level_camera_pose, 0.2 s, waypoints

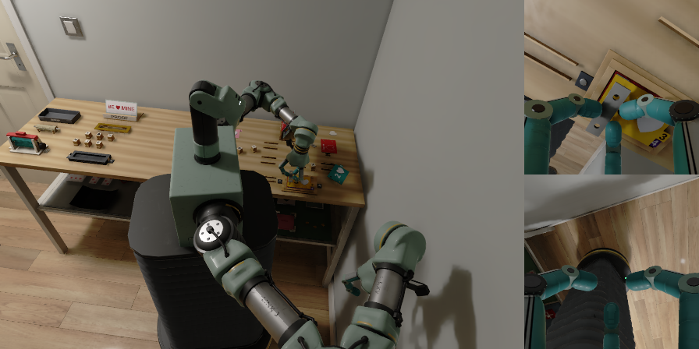R 298 760 362, 0 100 1, -80 1 -61, 36, tips 0 -26 133, 23 13 133, -23 13 133. L 176 949 986, -11 99 1, 60 6 80, 19, tips 0 18 132, 17 -10 134, -14 -5 132. Base. Camera 990, 3 69 72, 100 -5 0
R575690341500600501420501439036t500500500i500500500m500500500 L544737496489599501560506580019t500500500i500500500m500500500 B500500500

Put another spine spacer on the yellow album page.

R575690340500600501420501439037t500499500i499501500m501501500 L544738496489599501559506581005t500499499i495503497m503499498
